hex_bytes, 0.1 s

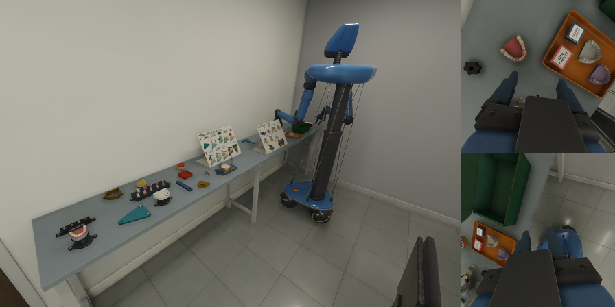R 1099 601 2273, -12 90 41, 95 23 -21, 35. L 609 665 2281, 19 94 30, 92 -6 -40, 82. Base. Camera 1622, 1 41 91, 100 -1 0

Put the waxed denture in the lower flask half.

800800800800800800A028247AA83D7D47DB8DC20B800800800
